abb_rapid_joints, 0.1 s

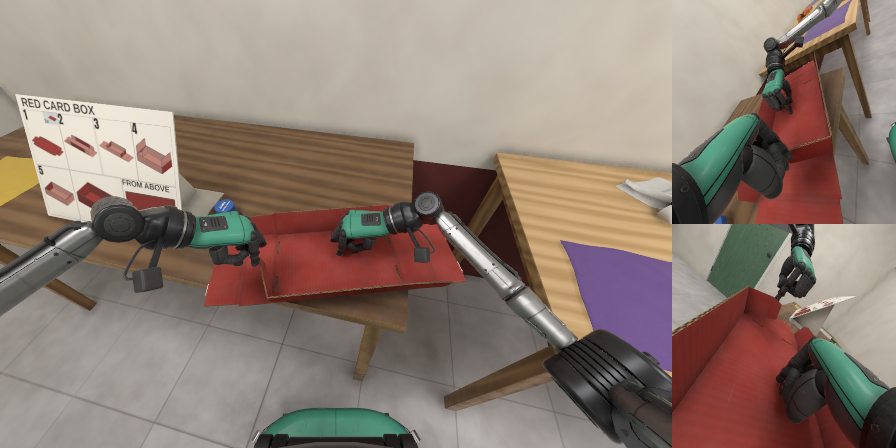R joints 34 26 -36 85 90 -65 -68, 480 -14 812, 2 39 -92, 5 92 39, 0, tips 21 44 80, 17 51 125, 6 43 75, -10 40 66, -23 39 60. L joints 13 62 -19 125 82 -55 -29, 405 163 886, 7 -14 -99, -46 88 -16, 0, tips 21 -44 80, 17 -48 124, 6 -43 74, -10 -40 66, -22 -39 60. Torso joints 256. Base. Head 0 42. Camera 130 0 1306, 66 0 -75, 0 -100 0
T_ROB_R: MoveAbsJ [34.5,25.7,-35.9,84.8,89.6,-65.1,-68.1], vmax, fine, tool0;
T_ROB_R: g_MoveTo 0.0;
T_ROB_R: Set_thumb [20.6,43.8,80.3];
T_ROB_R: Set_index [16.7,50.7,125.3];
T_ROB_R: Set_middle [5.8,43.2,74.6];
T_ROB_R: Set_ring [-9.6,39.9,66.2];
T_ROB_R: Set_little [-22.6,39.0,59.5];
T_ROB_L: MoveAbsJ [13.5,62.2,-18.7,124.5,81.9,-55.4,-28.7], vmax, fine, tool0;
T_ROB_L: g_MoveTo 0.0;
T_ROB_L: Set_thumb [20.6,-44.4,80.1];
T_ROB_L: Set_index [17.2,-47.7,124.5];
T_ROB_L: Set_middle [6.1,-43.3,74.5];
T_ROB_L: Set_ring [-10.0,-40.1,66.1];
T_ROB_L: Set_little [-22.4,-39.2,59.7];
Set_torso [255.6];
Set_base [0.0,0.0,0.0];
Set_head [0.0,42.0];

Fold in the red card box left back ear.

T_ROB_R: MoveAbsJ [34.4,25.4,-36.5,83.7,89.0,-65.0,-68.7], vmax, fine, tool0;
T_ROB_R: Set_thumb [20.6,43.9,80.2];
T_ROB_R: Set_index [16.7,51.7,125.3];
T_ROB_R: Set_middle [5.7,43.4,74.7];
T_ROB_R: Set_ring [-9.6,39.8,66.2];
T_ROB_R: Set_little [-22.4,38.9,60.2];
T_ROB_L: MoveAbsJ [17.1,61.9,-17.8,121.1,82.6,-57.4,-26.1], vmax, fine, tool0;
T_ROB_L: Set_thumb [21.3,-44.7,80.6];
T_ROB_L: Set_index [17.0,-47.9,124.9];
T_ROB_L: Set_middle [6.1,-43.1,74.6];
T_ROB_L: Set_ring [-10.0,-40.3,66.0];
T_ROB_L: Set_little [-22.3,-39.2,59.6];
Set_head [-0.2,42.0];
